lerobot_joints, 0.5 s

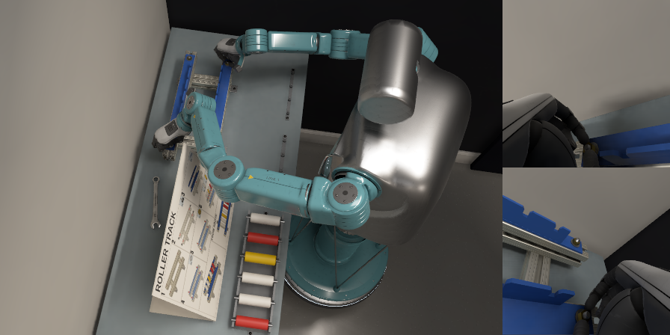R joints 45 23 -41 85 13 -79 50, 593 -214 858, -1 -1 -100, 96 -27 -1, 8, tips 17 30 106, 18 64 108, 7 44 74. L joints 78 11 -93 61 41 -85 108, 613 146 861, 0 0 -100, -65 -76 0, 3, tips 18 -34 107, 19 -59 108, 7 -44 74. Torso joints 327. Base. Camera 110 751 2365, 15 -39 -91, -90 -43 4
{"right_j1.pos": 44.7, "right_j2.pos": 23.4, "right_j3.pos": -40.6, "right_j4.pos": 85.2, "right_j5.pos": 12.6, "right_j6.pos": -78.5, "right_j7.pos": 50.3, "right_grip.pos": 9, "right_thumb_x.pos": 17.1, "right_thumb_y.pos": 30.4, "right_thumb_z.pos": 106.4, "right_index_x.pos": 17.6, "right_index_y.pos": 63.6, "right_index_z.pos": 108.0, "right_middle_x.pos": 6.6, "right_middle_y.pos": 43.6, "right_middle_z.pos": 74.1, "left_j1.pos": 78.0, "left_j2.pos": 11.1, "left_j3.pos": -93.0, "left_j4.pos": 60.8, "left_j5.pos": 40.6, "left_j6.pos": -85.2, "left_j7.pos": 107.5, "left_grip.pos": 3, "left_thumb_x.pos": 17.7, "left_thumb_y.pos": -33.6, "left_thumb_z.pos": 106.8, "left_index_x.pos": 18.5, "left_index_y.pos": -59.3, "left_index_z.pos": 108.0, "left_middle_x.pos": 6.7, "left_middle_y.pos": -43.8, "left_middle_z.pos": 74.3, "t1.pos": 327.3, "forward.pos": 0.0, "left.pos": 0.0, "turn_left.pos": 0.0}

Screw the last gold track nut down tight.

{"right_j1.pos": 45.0, "right_j2.pos": 29.4, "right_j3.pos": -40.9, "right_j4.pos": 85.0, "right_j5.pos": 28.3, "right_j6.pos": -66.1, "right_j7.pos": 28.5, "right_grip.pos": 9, "right_thumb_x.pos": 17.2, "right_thumb_y.pos": 30.6, "right_thumb_z.pos": 106.4, "right_index_x.pos": 17.8, "right_index_y.pos": 63.2, "right_index_z.pos": 108.2, "right_middle_x.pos": 6.6, "right_middle_y.pos": 43.7, "right_middle_z.pos": 74.3, "left_j1.pos": 80.8, "left_j2.pos": 21.8, "left_j3.pos": -98.9, "left_j4.pos": 74.1, "left_j5.pos": 40.1, "left_j6.pos": -64.9, "left_j7.pos": 78.1, "left_grip.pos": 0, "left_thumb_x.pos": 19.8, "left_thumb_y.pos": -48.5, "left_thumb_z.pos": 97.9, "left_index_x.pos": 21.6, "left_index_y.pos": -45.5, "left_index_z.pos": 99.0, "left_middle_x.pos": 6.7, "left_middle_y.pos": -43.8, "left_middle_z.pos": 69.7, "t1.pos": 327.8, "forward.pos": 0.2, "left.pos": 0.0, "turn_left.pos": 0.0}
